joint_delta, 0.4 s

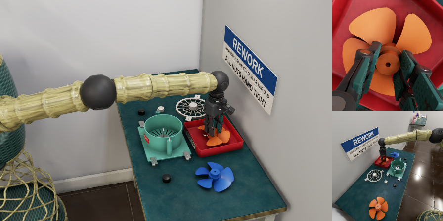R joints 119 33 39 59 -51 -77 -94, 945 -433 59, -1 0 -100, -97 -25 1, 31. Torso joints 463. Camera 318 -1510 1025, 29 76 -58, 93 -36 0

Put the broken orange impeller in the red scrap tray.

R493501497504500512501496
